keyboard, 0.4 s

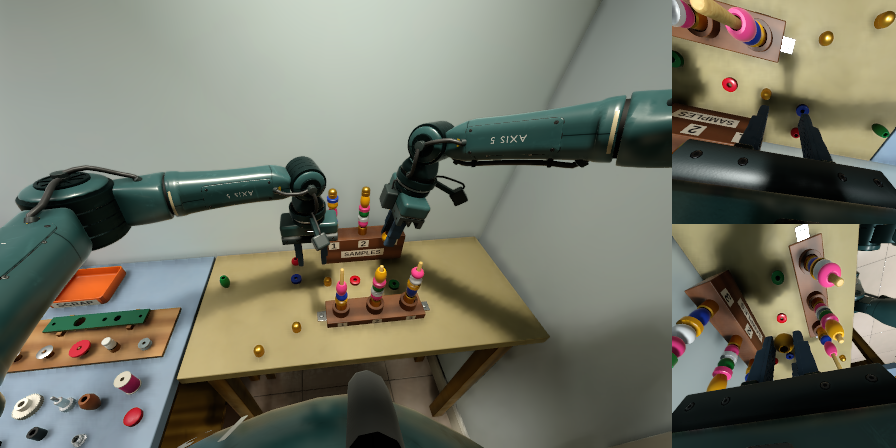R 112 372 393, -21 98 0, 2 0 -100, 24. L -54 438 386, 0 100 0, -99 0 -11, 40. Base. Camera 1327, 0 65 76, 100 0 0

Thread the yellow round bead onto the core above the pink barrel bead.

R> a62 r17 s53 q14 x6 L> a41 f54 w19
